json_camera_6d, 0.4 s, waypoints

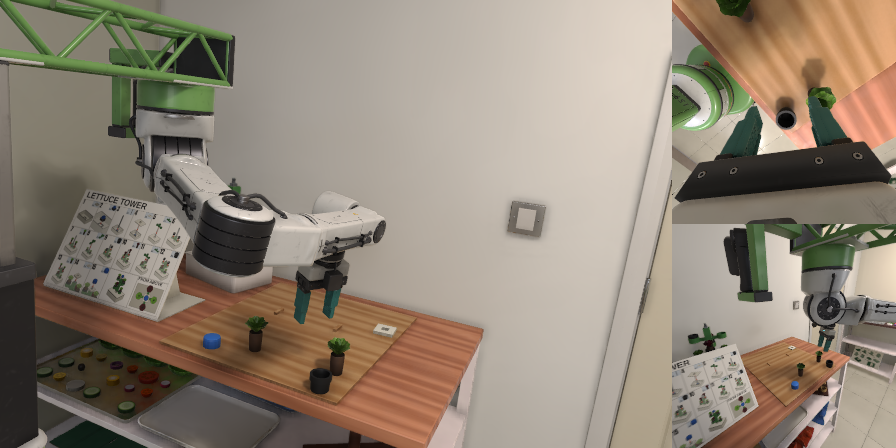R -45 185 1089, -19 92 35, 81 -6 59, 61. Base. Camera 570, 10 -97 -21
{"arm": {"position": [-0.045, 0.185, 1.089], "rotation": [-0.557, -0.397, 0.729, 0.808, -0.055, 0.587], "gripper": 0.061}, "base": [0.000, 0.000, 0.000]}

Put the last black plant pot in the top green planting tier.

{"arm": {"position": [-0.026, 0.271, 1.056], "rotation": [-0.544, -0.394, 0.741, 0.817, -0.050, 0.574], "gripper": 0.061}, "base": [0.000, 0.000, 0.000]}
